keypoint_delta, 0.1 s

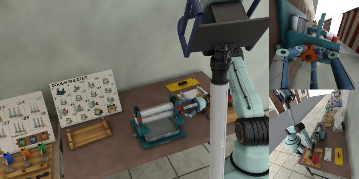R 205 864 1001, -96 5 -29, -13 -96 26, 37, tips 0 -34 146, 8 5 146, -31 17 146. Base. Camera 978, -5 57 82, 100 10 0

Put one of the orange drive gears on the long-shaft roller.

R489500496498485504502515497t501518494i484487488m518489494
